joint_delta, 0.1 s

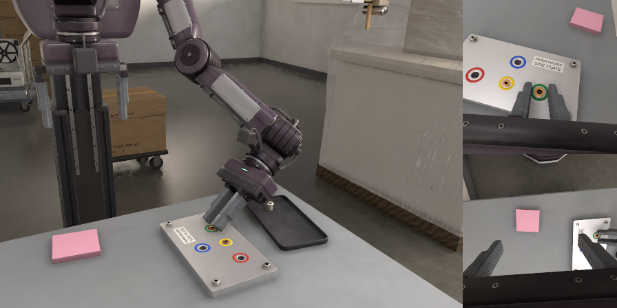R joints 107 23 -110 92 -76 15 158, 504 -87 229, 0 0 -100, 0 100 0, 110. L joints 39 -3 45 33 -71 -70 137, 599 109 30, 14 -77 -62, -98 -19 2, 23. Torso joints 816. Camera 1202 -211 421, -81 47 -35, 49 87 3

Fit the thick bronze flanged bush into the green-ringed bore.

L498497496507501498503507
